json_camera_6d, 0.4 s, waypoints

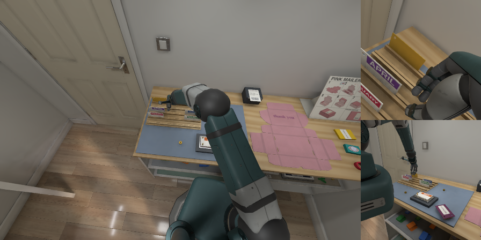R -80 -81 959, -21 62 76, -7 -78 62, 15, tips 15 32 124, 21 62 125, 4 62 126. Base. Head 26 57. Camera 875, 0 -54 -84
{"arm": {"position": [-0.080, -0.081, 0.959], "rotation": [-0.975, -0.079, -0.208, -0.068, -0.782, 0.619], "gripper": 0.015, "thumb": [0.015, 0.032, 0.124], "index": [0.021, 0.062, 0.125], "middle": [0.004, 0.062, 0.126]}, "base": [0.000, 0.000, 0.000], "head": [0.456, 1.001]}

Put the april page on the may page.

{"arm": {"position": [-0.126, -0.096, 0.981], "rotation": [-0.961, -0.051, -0.273, -0.107, -0.839, 0.533], "gripper": 0.015, "thumb": [0.015, 0.032, 0.124], "index": [0.021, 0.061, 0.125], "middle": [0.005, 0.062, 0.125]}, "base": [0.000, 0.000, 0.000], "head": [0.454, 1.000]}
